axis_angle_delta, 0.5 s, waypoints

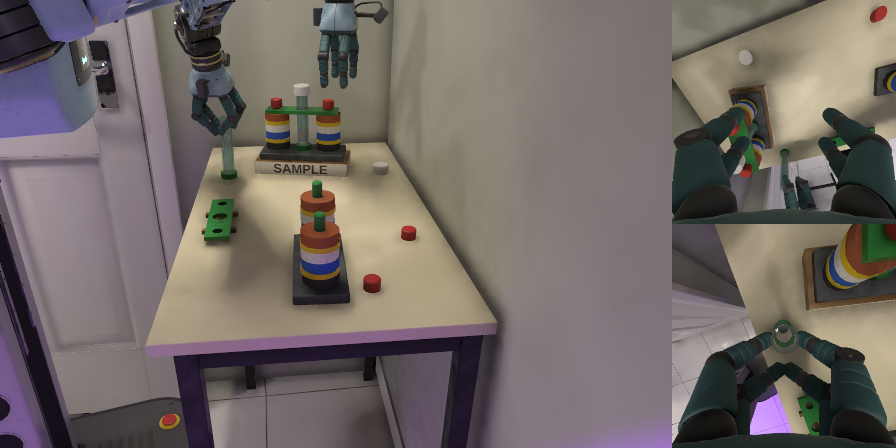R 340 218 122, 14 22 -97, 85 -52 0, 19, tips 18 -17 131, 19 19 131, -19 6 127, -19 -6 127. L 563 109 230, 0 0 -100, -53 -85 0, 80, tips 19 48 131, 19 -49 131, -19 -48 131, -19 49 131. Base. Camera 201 -882 424, 30 85 -44, 94 -34 0

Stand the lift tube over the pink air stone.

right position: 4.6 -7.3 5.5; rotation: 0.02 0.00 -1.00 10.5; gripper: 0.3; thumb: 0.0 2.5 -1.2; index: 0.0 -3.7 -2.2; middle: 0.0 -2.4 -1.5; ring: 0.0 2.3 -1.5
left position: 0.0 0.0 0.0; gripper: 8.0; thumb: 0.0 0.0 0.0; index: 0.0 0.0 0.0; middle: 0.0 0.0 0.0; ring: 0.0 0.0 0.0
base: 0.0 0.0 0.0
